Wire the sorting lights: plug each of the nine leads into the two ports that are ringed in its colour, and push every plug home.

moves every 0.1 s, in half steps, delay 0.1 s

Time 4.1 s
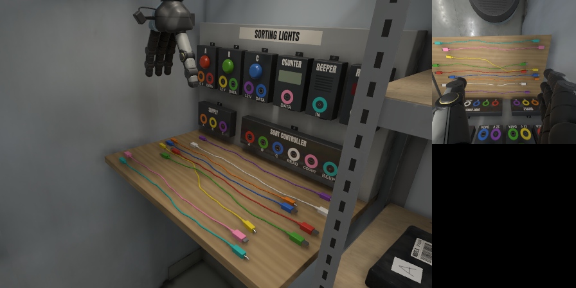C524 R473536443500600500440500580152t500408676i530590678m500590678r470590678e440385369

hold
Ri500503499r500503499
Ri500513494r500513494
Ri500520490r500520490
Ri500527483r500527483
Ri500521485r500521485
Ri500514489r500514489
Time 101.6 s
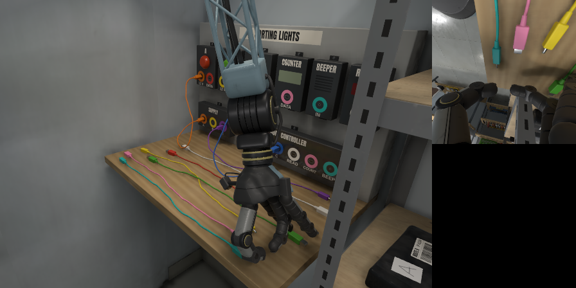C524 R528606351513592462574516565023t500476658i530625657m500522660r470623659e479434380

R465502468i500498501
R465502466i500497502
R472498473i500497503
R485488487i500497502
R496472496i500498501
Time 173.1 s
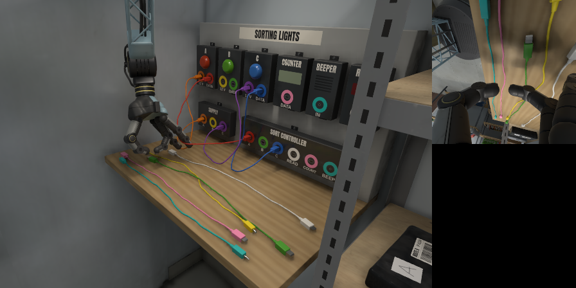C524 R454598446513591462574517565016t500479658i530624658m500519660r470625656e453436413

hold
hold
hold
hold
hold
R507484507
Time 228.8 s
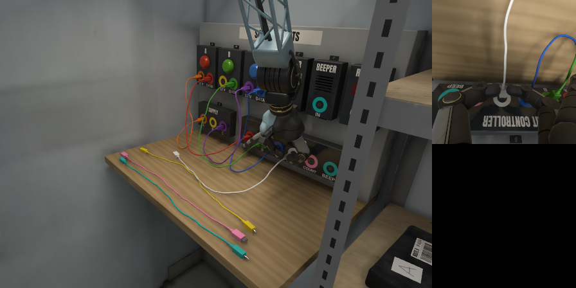C524 R556595435525593527431497573010t500481657i530627655m500515660r470625657e489440365

R509500507
R509498507500498498500
R513498509500494498500
R515498512
R515498513
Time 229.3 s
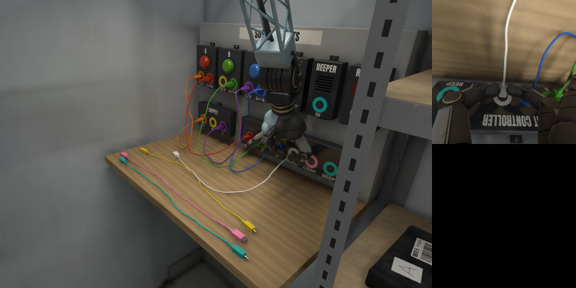C524 R557596436524593527430498571010t500481657i530627655m500514660r470625657e489442364

R498500500
R498500500
hold
hold
hold
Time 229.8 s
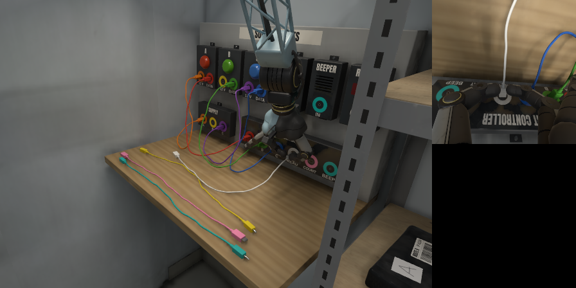C524 R557595436525593527429498571009t500481657i530627655m500514660r470625657e489442364

hold
R502500504
R505500507500502502500
R509500511
R513500513500498500500
R517500516
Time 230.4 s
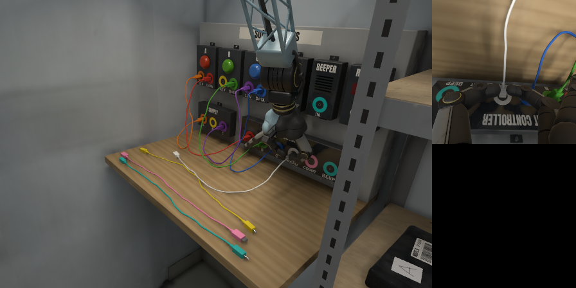C524 R557595436524593527430498571009t500481657i530627655m500514660r470625657e490442364

R520500518
R522500522
R524502522
R522504520
Rr500502498
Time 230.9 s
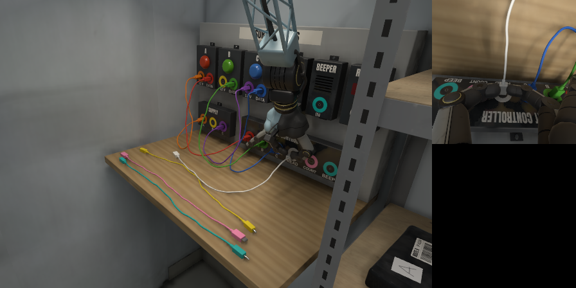C524 R559595438524593527429498570010t500481657i530627655m500514659r470625657e490444364

Rr500506494
hold
hold
R506502505t500498501i500498502m500505501r500496503
R500500500500500500500t500494502m500509501r500494506
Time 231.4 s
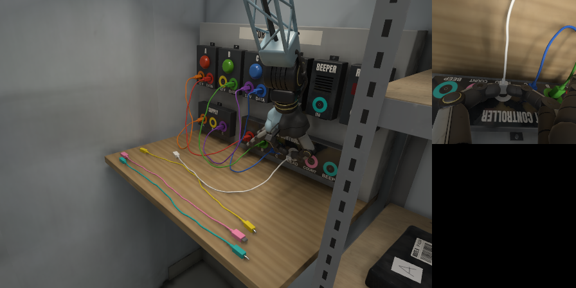C524 R559595438524593527429498570010t500481657i530627655m500514659r470630652e491444363

R498500498t500494501m500511500
R496500496500500500500t500494501m500507501r500494505
R491500491t500498500m500501500r500497503
R483500486m500498500r500497502
R478500482t500501500r500500499
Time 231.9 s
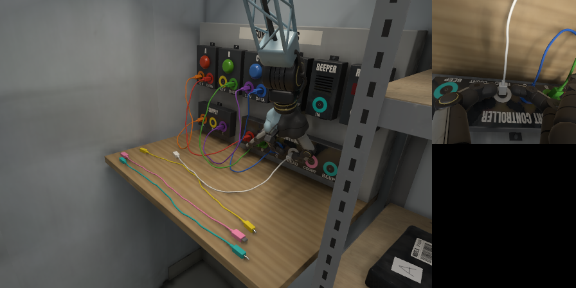C524 R558595437524593527428498569024t500476658i530625656m500523660r470624658e490443363

R480500482r500501499
R487502487
R494504495
hold
hold
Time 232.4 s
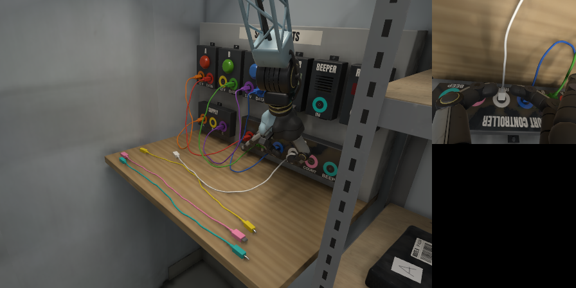C524 R554595434524593527428498570022t500476658i530625657m500521660r470625657e489440363

hold
Rt500501500m500499500
Rt500504500m500495500
hold
Rt500504500m500495500
Rt500504500m500495500
R502500500m500495500
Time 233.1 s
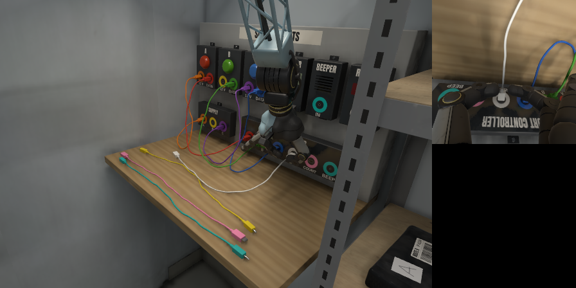C524 R554595434524593527428498570013t500480658i530625657m500517660r470624657e489440363

R504500504t500504500
R507500507t500499500m500499500
R509500509t500503498i500498502m500494497r500497502
R511502507t500501499i500499500m500500501r500501500
R511500509m500499499r500501499
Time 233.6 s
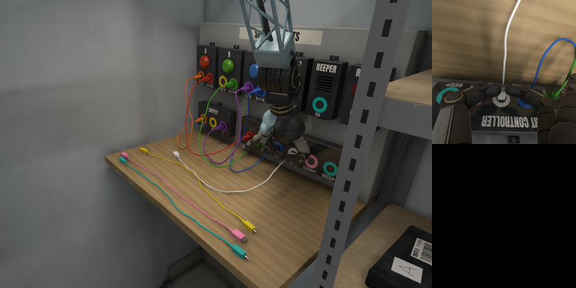C524 R556595435524593527428498570005t500483658i530625657m500511659r470624658e489441363

R511500509t500505498i500497502m500494497r500497503
R513500513t500501502i500503497m500502501r500501499
R514500517t500499502m500501501r500501499
R514500517t500500501i500505496m500496499r500499501
R514500517500498500500t500500501i500500499m500494497r500494505
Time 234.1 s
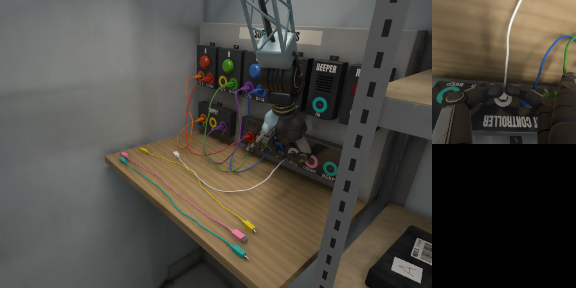C524 R557596435524593527429498570002t500487655i530619662m500512660r470624658e490443363

Ri500497503m500493497r500492506
Rt500501501i500494505r500492506
R512500517t500502501i500495504m500492496r500492506
Rt500502500i500495504m500491495r500492505
Ri500495504r500492505
